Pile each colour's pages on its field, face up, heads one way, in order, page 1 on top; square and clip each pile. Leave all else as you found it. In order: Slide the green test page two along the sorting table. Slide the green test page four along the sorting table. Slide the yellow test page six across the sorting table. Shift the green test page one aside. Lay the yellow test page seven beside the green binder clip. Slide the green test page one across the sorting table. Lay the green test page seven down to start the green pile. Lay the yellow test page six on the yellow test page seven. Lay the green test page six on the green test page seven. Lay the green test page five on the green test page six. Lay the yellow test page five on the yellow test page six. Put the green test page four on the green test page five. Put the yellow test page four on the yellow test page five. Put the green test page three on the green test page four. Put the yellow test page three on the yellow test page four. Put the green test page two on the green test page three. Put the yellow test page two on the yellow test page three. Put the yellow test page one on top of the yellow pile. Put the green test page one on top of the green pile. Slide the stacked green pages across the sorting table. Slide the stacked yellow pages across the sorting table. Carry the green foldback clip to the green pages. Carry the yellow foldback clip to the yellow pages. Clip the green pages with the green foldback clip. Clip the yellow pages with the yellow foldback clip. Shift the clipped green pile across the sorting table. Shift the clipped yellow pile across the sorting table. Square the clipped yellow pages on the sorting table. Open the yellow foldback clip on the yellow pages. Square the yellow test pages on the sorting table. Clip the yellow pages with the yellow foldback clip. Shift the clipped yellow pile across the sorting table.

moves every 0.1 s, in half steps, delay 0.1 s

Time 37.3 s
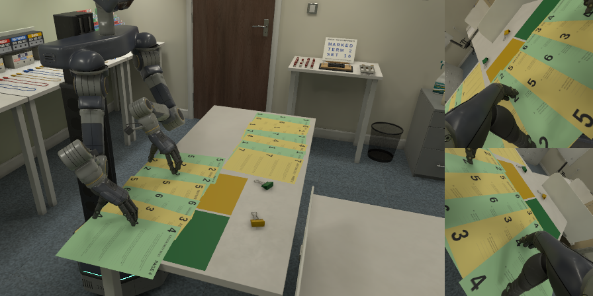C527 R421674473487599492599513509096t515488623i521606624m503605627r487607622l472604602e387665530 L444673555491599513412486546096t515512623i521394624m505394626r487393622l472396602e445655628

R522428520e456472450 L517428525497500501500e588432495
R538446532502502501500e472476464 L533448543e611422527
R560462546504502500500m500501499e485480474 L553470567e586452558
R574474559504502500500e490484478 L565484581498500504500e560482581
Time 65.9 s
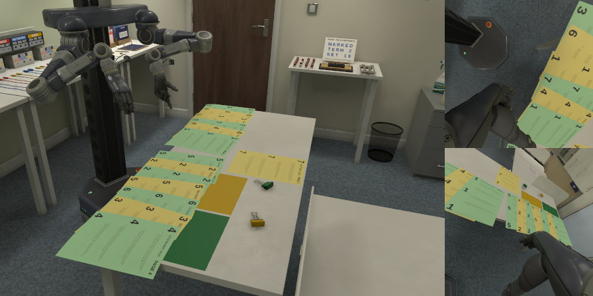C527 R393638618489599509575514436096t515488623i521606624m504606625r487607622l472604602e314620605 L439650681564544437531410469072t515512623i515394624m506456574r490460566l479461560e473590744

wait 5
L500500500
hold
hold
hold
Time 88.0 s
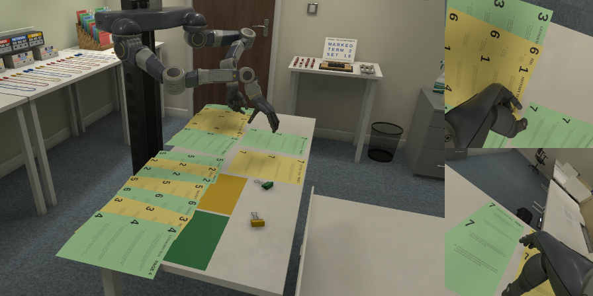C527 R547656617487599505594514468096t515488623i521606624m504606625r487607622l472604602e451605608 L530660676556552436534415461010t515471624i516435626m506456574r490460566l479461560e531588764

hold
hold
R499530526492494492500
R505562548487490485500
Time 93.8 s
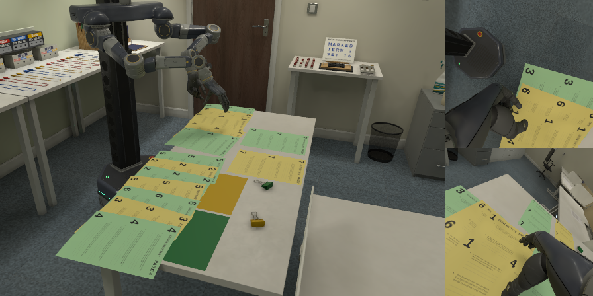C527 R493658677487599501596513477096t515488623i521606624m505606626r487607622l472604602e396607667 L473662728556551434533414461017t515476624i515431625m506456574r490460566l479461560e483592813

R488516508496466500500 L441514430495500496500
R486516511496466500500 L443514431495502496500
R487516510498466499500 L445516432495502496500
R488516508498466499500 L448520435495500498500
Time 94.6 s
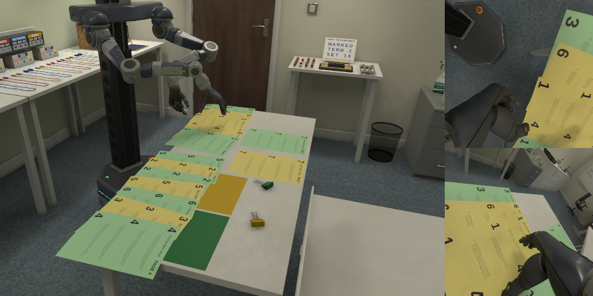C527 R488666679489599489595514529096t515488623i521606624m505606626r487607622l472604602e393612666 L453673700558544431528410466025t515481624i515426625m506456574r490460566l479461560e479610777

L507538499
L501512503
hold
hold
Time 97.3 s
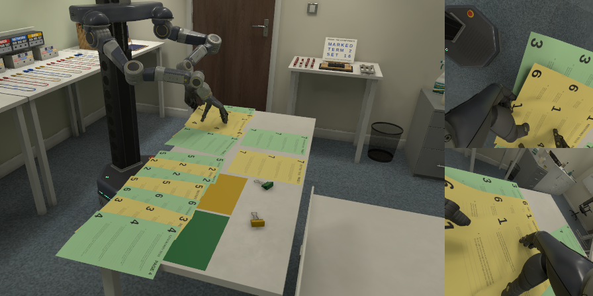C527 R490677680490599489594513532096t515488623i521606624m504606625r487607622l472604602e395615671 L474671714560543433529410468025t515481624i515426625m506456574r490460566l479461560e484602800

L530498570
L526498564
L515500540
hold
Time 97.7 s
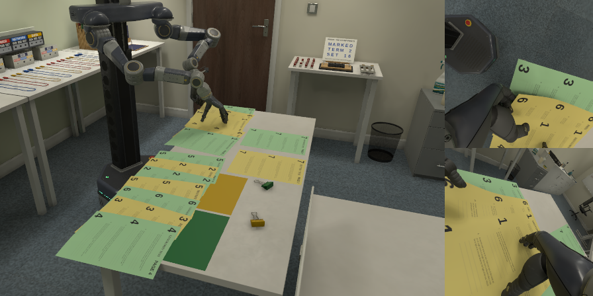C527 R490677680490599489594513531096t515488623i521606624m504606625r487607622l472604602e395615671 L481671729560543433529410468025t515481624i515426625m506456574r490460566l479461560e481596818

hold
hold
L498498499
Rm500501500
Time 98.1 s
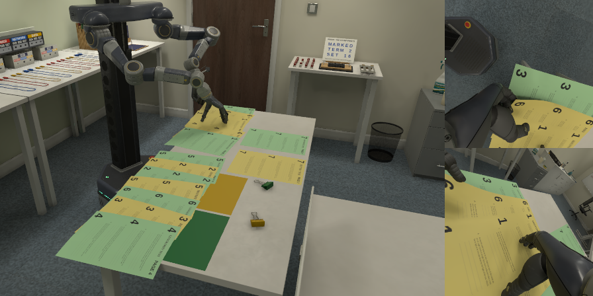C527 R490677680490599489594513531096t515488623i521606624m504606625r487607622l472604602e395615671 L482671731560543433529410468025t515481624i515426625m506456574r490460566l479461560e481595819

L497500501t500494500i500504500
L497504501
L495506502i500504500
L495508502t500496500i500504500
R492494492 L494508504t500496500i500504500
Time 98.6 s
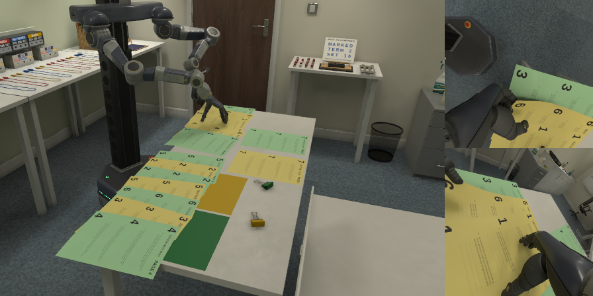C527 R490677680490599489594513531096t515488623i521606624m504606625r487607622l472604602e395615671 L481672731560543433529410468017t515475624i516429625m506456574r490460566l479461560e481596819

R486478478m501501501 L494508504t500496500i500504500
R477474457 L494508504t500496500i500504500
R467486435m500499500 L495506502t500496500i500504500
R468504438e477498477 L495506502t500496500i500504500
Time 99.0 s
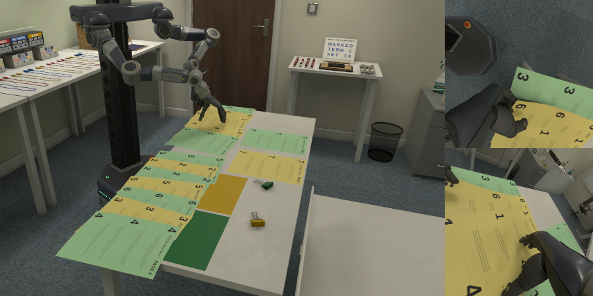C527 R487674673489599488594514531096t515488623i521606624m505607626r487607622l472604602e392615668 L481674732560543433529410468011t515471624i516434625m506456574r490460566l479461560e480597820

R482520466 L494508504t500496500i500504500
R492520488 L496506505t500496500i500505500
R496510498 Lt500496500i500505500
Lt499496500i500505500
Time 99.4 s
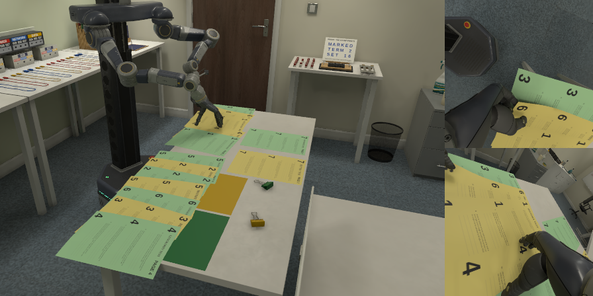C527 R484677666489599489594514531096t515488623i521606624m504606625r487607622l472604602e389615665 L480676733560543433529410468003t516466624i516439626m506456574r490460566l479461560e480599820

Lt499496500i500505500
Lt500496500i501505500
Lt500495500i500505500
Lt500495500i501505500
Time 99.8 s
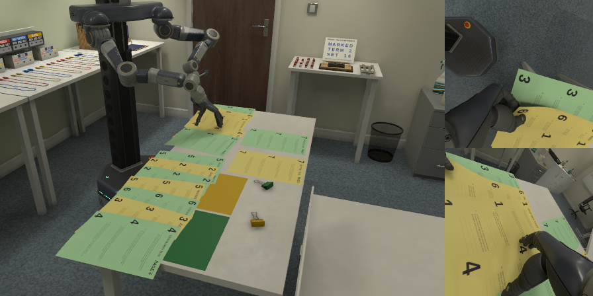C527 R484677666489599489594514531096t515488623i521606624m504606625r487607622l472604602e389616665 L480676733560544433529410468000t515461625i516445626m506456574r490460566l479461560e480599820

Lt500495500i501505499
Lt500494499i501507498
Lt500493499
Lt501495498l500500499
L497492501t501491496i502511496m500500497r500500497l500500498
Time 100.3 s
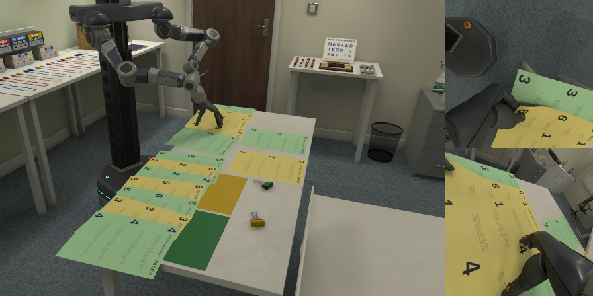C527 R484677666489599489594514531096t515488623i521606624m504606625r487607622l472604602e389616665 L480676733560543433529410468000t515459625i516446626m506456574r490460566l479461560e480599820

L498476504t501489496i502513496l501500497
Rm499501501 L503454508501502498500m500500497r500500497
L512432512497502497500m500500497r500500497l501499497
L520416513493504495500t501488496m501500497r500500497
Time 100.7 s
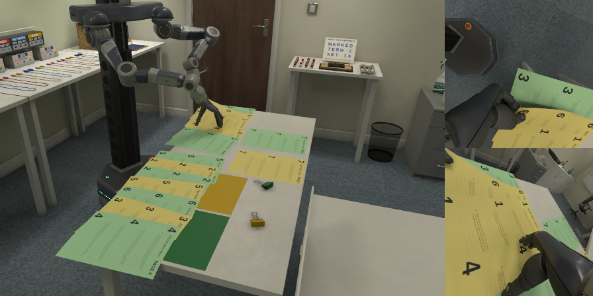C527 R484677666489599489594514531096t515488623i521606624m504606625r487607622l472604602e389616665 L480670733560543432529410467000t515460625i516448626m506456571r490460563l479461557e480594821

L522410514492504492500m501500497r500500497l500500498
L523408512492504492500m500500497r500500497l500500498
L525408509492502492500m500500497l500500498e474430534
L527408503491500491500m500500497r500499497l500499498e471434531
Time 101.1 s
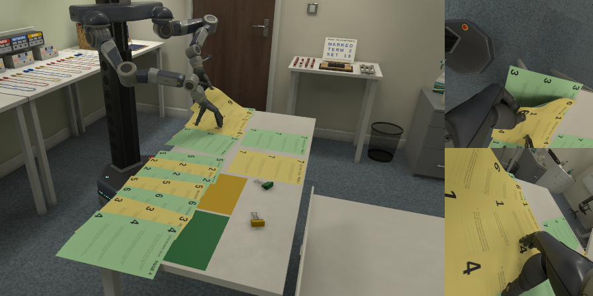C527 R484677666489599489594514531096t515488623i521606624m504607626r487607622l472604602e389616665 L485651736560537429524407471000t515460625i516448626m507456568r490460560l479461554e477577830

L528406497491498491500m500500497l500499498e473448527
Rm500500499 L531406494491496491500e475476526
L532406492489494491500m500499498r499499499l500499499e481504524
R496490500 L535404491489492491500l500499499e486502516
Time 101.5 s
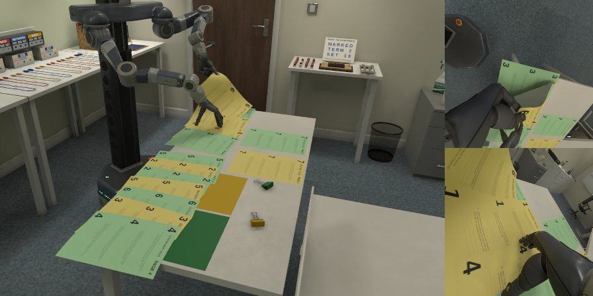C527 R484677666489599489594514531096t515488623i521606624m504607626r487607622l472604602e389615665 L492630736562529427518404478000t515460625i516448626m506456564r491459557l479460552e470566837

R492458494 L535404491491494491500r499499499e493510510
R485436495502502496500 L534406487491494490500r500499499e503512503
R467446510505506489500 L536416479490494489500e515518485
R448470528509510484500 L541434468491494491500r500499499e526516470
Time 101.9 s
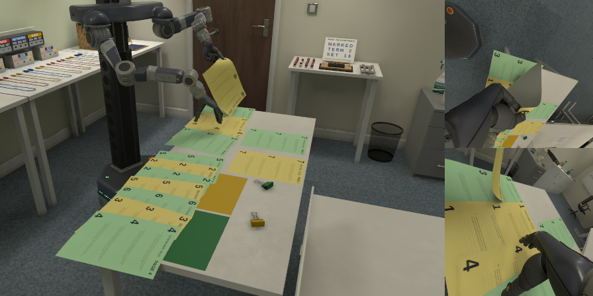C527 R483670665490599489594513531096t515488623i521606624m504607625r487607622l472604602e386614661 L501609734568520429513402486000t515459625i516447626m507455563r490458556l478459551e468567839

R435490543512514479500 L547454453493496495500
R426502555512514477500 L552472438495498496500e542506435
R424506558513514475500 L556488424e547516424
R424506558513514475500 L558498418497498497500e543514418
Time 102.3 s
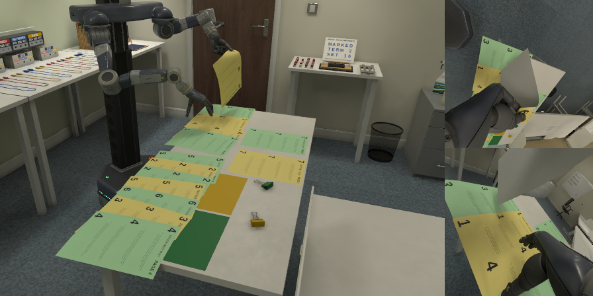C527 R470666674505600497597496522096t515488623i521606624m504607625r487607622l472604602e366626657 L512597724570513430509401491000t515459625i516447626m507455563r490457556l478459551e475569830

R424506558513514475500 L560500419e535510415
R438502551512512479500 L560500419499500497500e528506416
R467498529505506489500 L558500418497500497500e523508414
R491500509501502498500 L555500415e517508411
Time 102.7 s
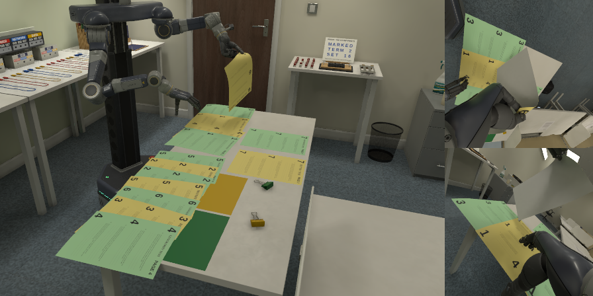C527 R455667686524597505597476510096t515488623i521606624m504607625r487607622l472604602e343643669 L525597706571511430508401492000t515459625i516447626m507455563r490457556l478459551e483571812

L548502412499498497500e512508405
L536500409e504508406
L520500406499500497500e497504403
L506498402
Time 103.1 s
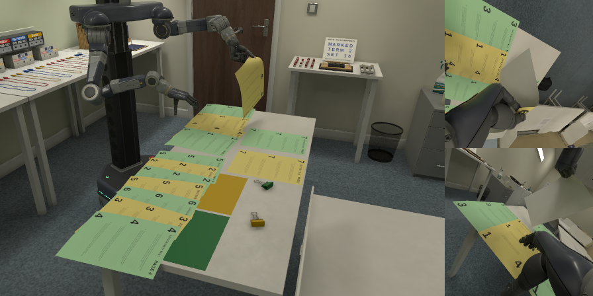C527 R455668687524597505596475509096t515488623i521606624m504607625r487607622l472604602e342644671 L537597686572509431507400493000t515459625i516447626m507455563r490457556l478459551e486573791

L500498397
L497500413
L496500455
hold
